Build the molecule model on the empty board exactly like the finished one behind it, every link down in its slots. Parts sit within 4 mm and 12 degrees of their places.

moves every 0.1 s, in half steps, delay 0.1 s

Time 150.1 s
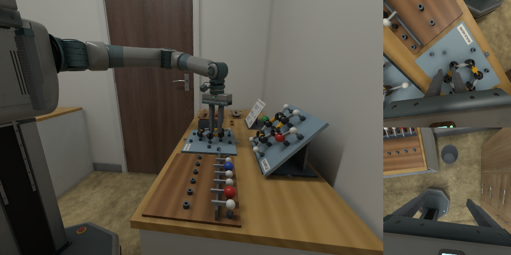C517 R425512319500600500459500409128e371437253 L526565456500600502424499565029e466480516

L495498366497542500500
L495496366499542498500e554498408
L495496366499542498500e549496401
L497496365499544498500
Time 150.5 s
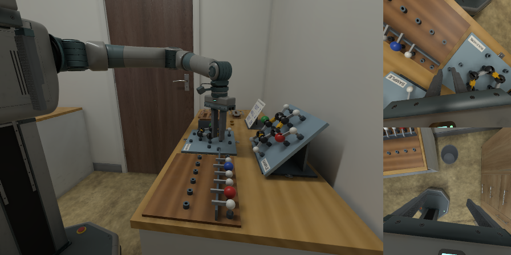C517 R425512319500600500459500409128e371437253 L525565433500600501443499582029e475480502

L497496365497544500500
L497498368498542501500
L497498368500542500500
L497498368499542498500e529504384
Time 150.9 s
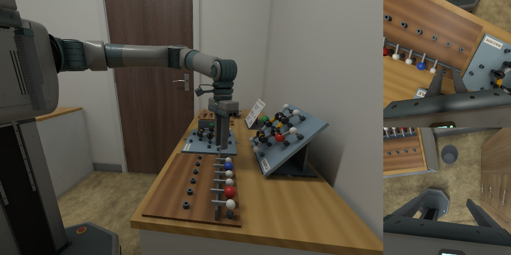C517 R425512319500600500459500409128e371437253 L525564410500600501466499594029e482480484

L495498366499542498500e524502378
L497498368499542498500
L495498369499542498500
L495498379497542500500
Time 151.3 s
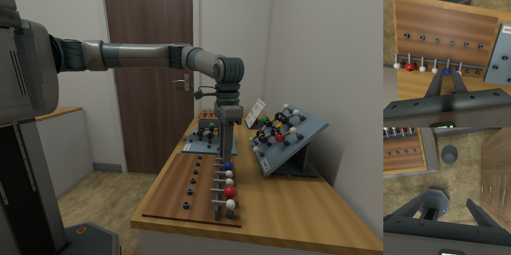C517 R425512319500600500459500409128e371437253 L525565387500600501491499600029e487481464

L496500394497540500500
L496510421499532498500
L498524447499522498500
L498540474e498520457
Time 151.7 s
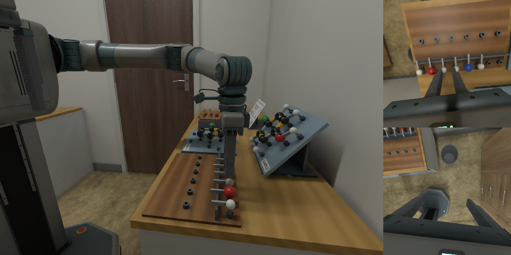C517 R425512319500600500459500409128e371437253 L524566369500600500513500599029e487483446

L500548490e496526478
L499542498500502500500
L498530501
L498514501
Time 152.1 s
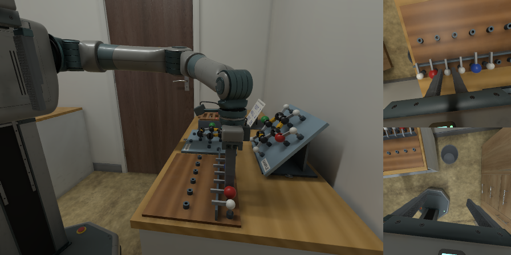C517 R425512319500600500459500409128e371437253 L524573367500600500517500599029e486487441

hold
hold
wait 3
L498500504
hold
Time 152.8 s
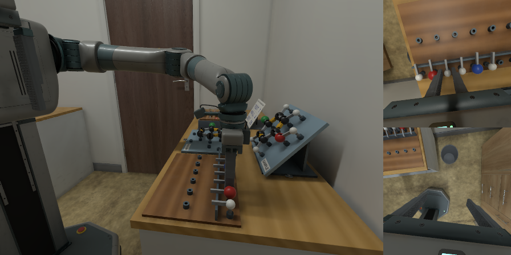C517 R425512319500600500459500409128e371437253 L524575367500600500517500599029e486488441

hold
L500498503
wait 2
L498498501499500498488
hold
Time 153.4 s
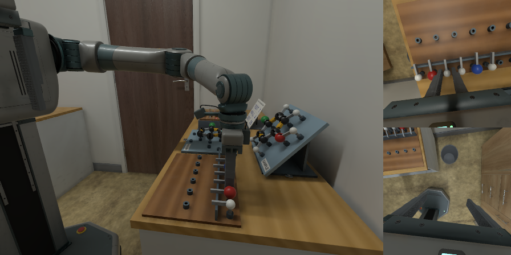C517 R425512319500600500459500409128e371437253 L524575367500600500517500599029e486488441

hold
hold
L498488501
L498472501
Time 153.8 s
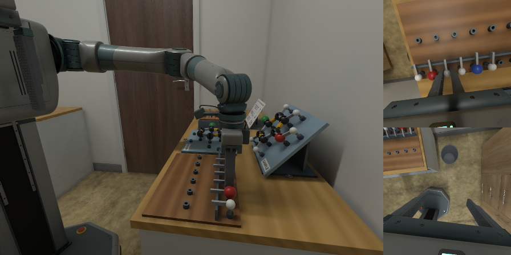C517 R425512319500600500459500409128e371437253 L524575367501600500517500599020e486488442

L498450501
L498428504
L494422515501492502500
L491430534501480502500e503460535
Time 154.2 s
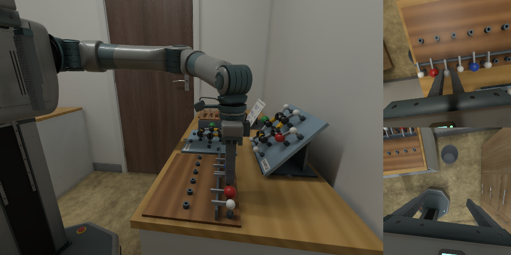C517 R425512319500600500459500409128e371437253 L524568367501600500517500599020e487485443

L486452565501462502500e500466564
L482472593500446500500e499478596
L477488617498434501500e494488616
L474494626498428501500e489490620
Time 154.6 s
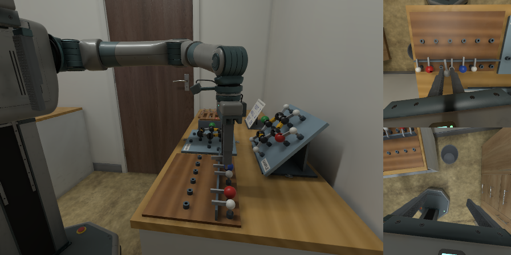C517 R424512319500600500459500409128e371437253 L523559376501600500498500600020e487478453

L474498629500426503500
L472498630501424502500
L472498630501424502500
L472498630501424502500
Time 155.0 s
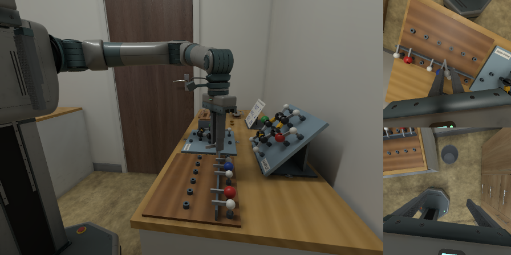C517 R425512319500600500459500409128e371437253 L519558398501600499456501590020e485477476

L474498629501424502500
L474498629500424500500e454500609
L473498627500426500500e449498605
L473498627500426500500e445500601
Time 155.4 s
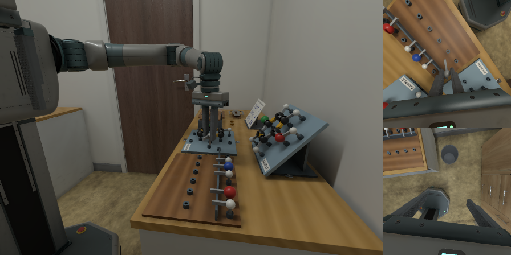C517 R425512319500600500459500409128e371437253 L515558421501600500421501561020e478477497

L473500627501426502500e440500597
L474498629501424502500
L474498629501424502500
L473496627500424500500
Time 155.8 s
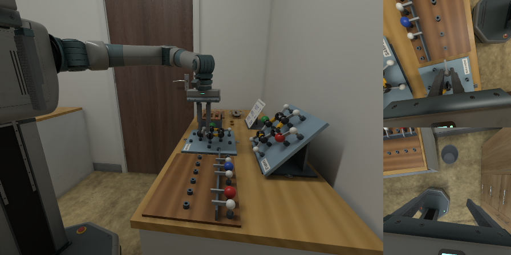C517 R425512319500600500459500409128e371437253 L511559443501600500402501520020e467477515

L473498627502426499500
L473498627502426499500
L473504627501426502500
L473514627501424502500
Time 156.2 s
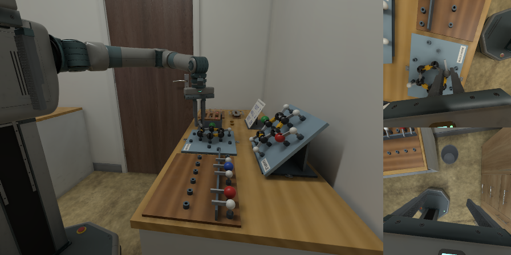C517 R425512319500600500459500409128e371437253 L507558465501600500403501475020e453479531

L474528619501426502500
L476540602502432499500
L483542578502446499500
L488534551502462499500
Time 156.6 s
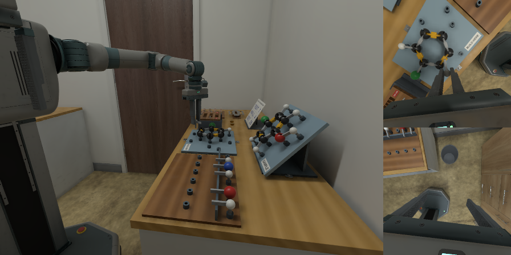C517 R425512319500600500459500409128e371437253 L503563486500600501423500436020e440481541

L493520528502478499500
hold
hold
L497498500500500500500
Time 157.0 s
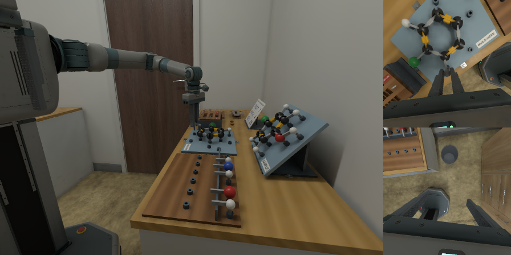C517 R425512319500600500459500409128e371437253 L501568493501600501436501424020e436482544

hold
hold
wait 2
L498496497
L498496494
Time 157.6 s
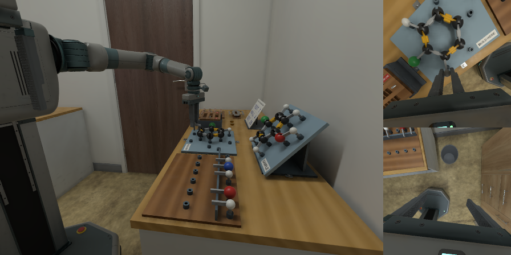C517 R425512319500600500459500409128e371437253 L501568493500600501436501423020e436482544

hold
hold
hold
hold
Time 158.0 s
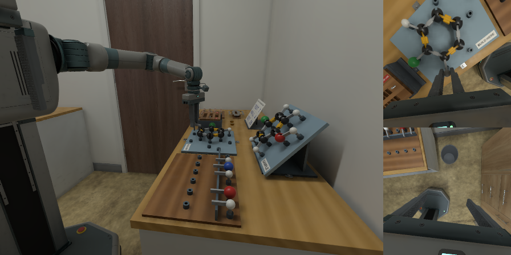C517 R425512319500600500459500409128e371437253 L501568492500600501436501424020e436482544

L497498500
L497500502498498501500
L497502502
L497506502498498501500
L497508500
L499510498
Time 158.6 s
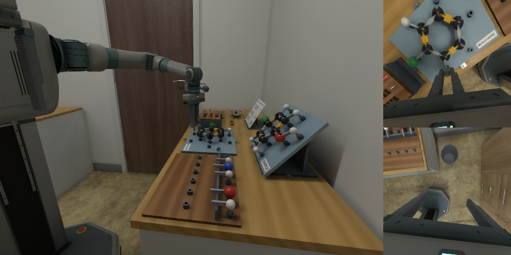C517 R425512319500600500459500409128e371437253 L501568493500600501436500423020e436482544

L499510498
L497512500
L497512500
L497512500
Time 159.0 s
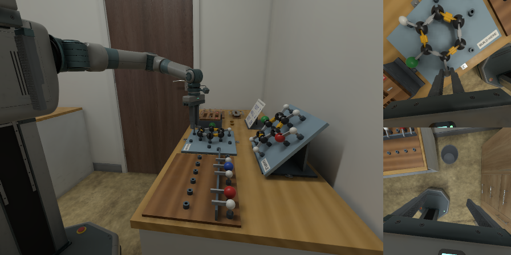C517 R425512319500600500459500409128e371437253 L501571493499600500436500423020e436482543

L499510498
L499510498
L497508500
L497504500
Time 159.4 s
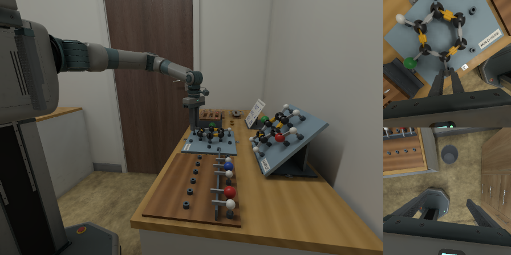C517 R425512319500600500459500409128e371437253 L501573493500600500436500423020e437483543

hold
hold
L497498500500500500510
hold
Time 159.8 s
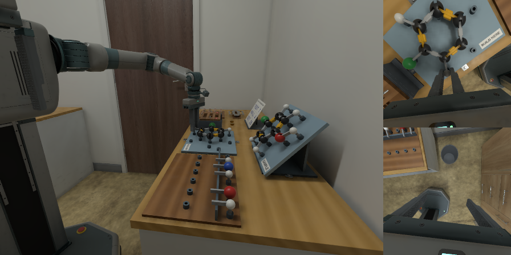C517 R425512319500600500459500409128e371437253 L501574493500600500436500423020e437483543

hold
hold
L497494500
L497480500
L499464498
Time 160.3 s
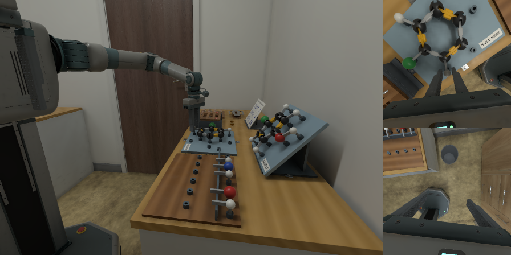C517 R425512319500600500459500409128e371437253 L501574493499600500436500423030e437483543

L499452498
L500448493500502500500
L502460476500512500500
L505476454500524500500
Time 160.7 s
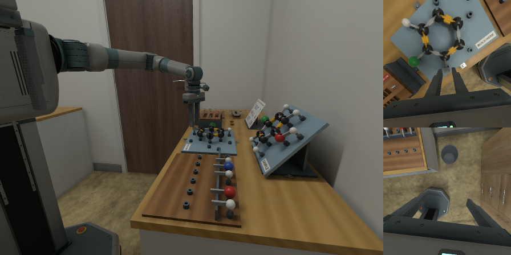C517 R425512319500600500459500409128e371437253 L501566492500600500436500423030e436482544

L512490422500542500500e555490464
L514496398500556500504e575490450
L516496381500564500500e585490440
L517496375500566500504e586494431
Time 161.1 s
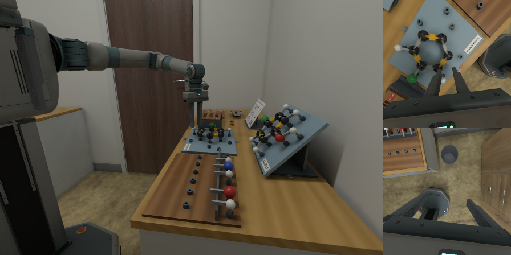C517 R425512319500600500459500409128e371436253 L504565479499600500419500442034e443481539

L517496372500568500500e586496424
L517496372500568500500e584494418
L517498372499568498500e580496413
L517498372499568498500e576492408
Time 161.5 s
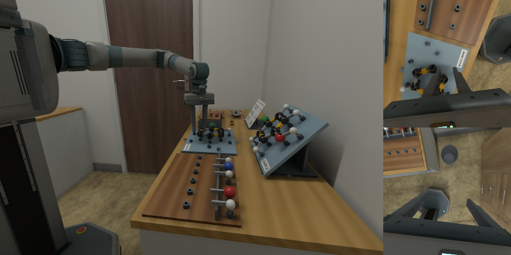C517 R425512319500600500459500409128e371437253 L507565457499600501402500479038e457480526

L517498372498568501500
L519496374500568500500
L519496374500568500500
L517496372499568498500
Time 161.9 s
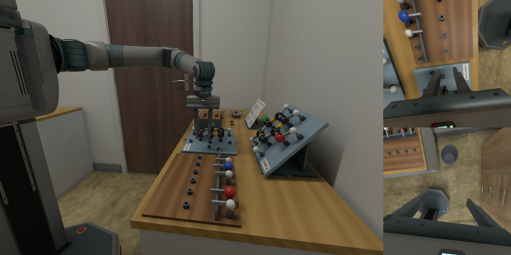C517 R425512319500600500459500409128e371437253 L510565435499600501402499520038e470478510

L517496372497568500500
L517498372497568500500
L519498374499568498500e543498383
L519498374499566498500
